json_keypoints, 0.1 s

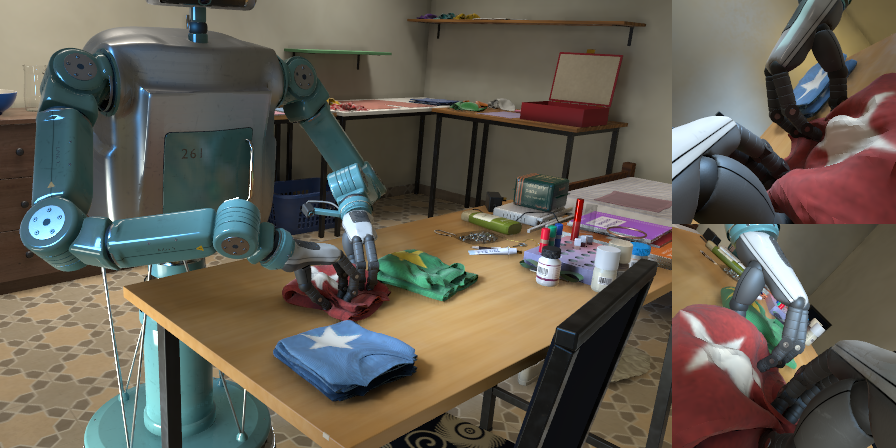R 534 10 21, 10 35 -93, 28 89 37, 16, tips 16 34 123, 21 64 125, 4 67 125. L 504 102 21, 31 -16 -94, -83 43 -35, 21, tips 16 -31 123, 21 -67 124, 4 -69 125. Base. Camera 1267 -648 440, -71 64 -28, 66 75 4
{"right": {"points": [522.0, -32.6, 132.9, 529.1, -6.0, 14.7, 539.0, 25.9, 27.9], "thumb": [15.7, 34.5, 123.0], "index": [20.6, 63.6, 124.6], "middle": [3.9, 67.2, 124.6]}, "left": {"points": [466.6, 121.4, 132.8, 487.0, 110.8, 13.2, 521.4, 93.2, 27.8], "thumb": [15.7, -31.5, 123.0], "index": [20.7, -66.9, 124.3], "middle": [3.9, -68.6, 124.6]}, "base": [0.0, 0.0, 0.000]}

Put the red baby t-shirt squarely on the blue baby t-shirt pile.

{"right": {"points": [521.9, -32.5, 132.8, 528.5, -7.4, 14.0, 539.3, 27.3, 28.4], "thumb": [15.8, 31.9, 123.8], "index": [20.7, 65.0, 124.8], "middle": [3.9, 66.6, 125.0]}, "left": {"points": [466.4, 121.6, 133.2, 486.1, 111.4, 13.2, 522.6, 92.7, 28.8], "thumb": [15.5, -28.7, 123.4], "index": [20.7, -66.7, 124.2], "middle": [3.9, -67.6, 124.8]}, "base": [0.0, 0.2, 0.000]}
